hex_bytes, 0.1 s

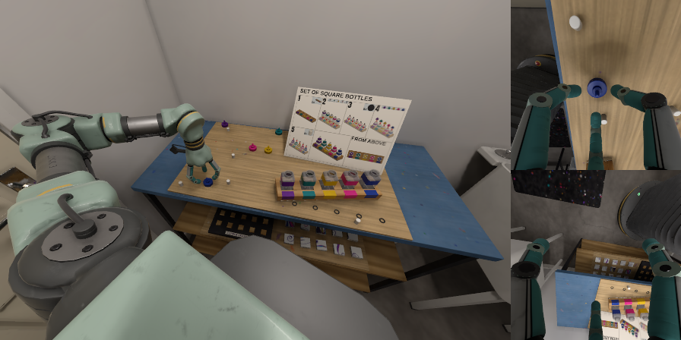R 521 282 -42, 0 100 0, -84 0 54, 142, tips 0 -82 147, 71 41 147, -71 41 147. L -194 498 435, 1 100 0, -32 0 95, 51, tips 0 34 147, 29 -16 147, -29 -16 146. Base. Head 32 47. Camera 561, 0 73 68, 100 0 0

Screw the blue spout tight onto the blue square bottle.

8008008008008008000008008008008008008008008008007FB80B85C7F981F800A57800800800800800800800800800800800800800800
